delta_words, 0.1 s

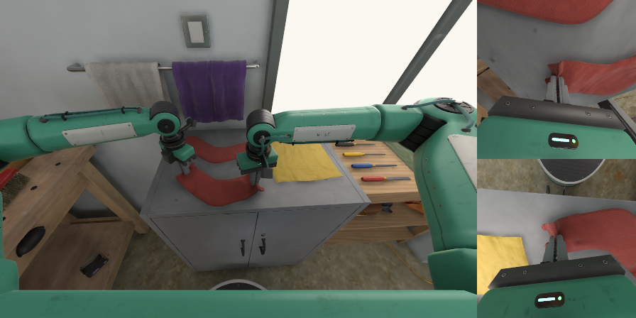R 54 430 326, 0 100 -1, -95 0 -31, 3. L -190 430 372, 1 100 0, 81 0 -58, 3. Base. Head 0 45. Camera 1372, 0 71 70, 100 0 0

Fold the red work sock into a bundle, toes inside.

R up 5 away 6 close 2 L left 1 up 4 away 6 close 2
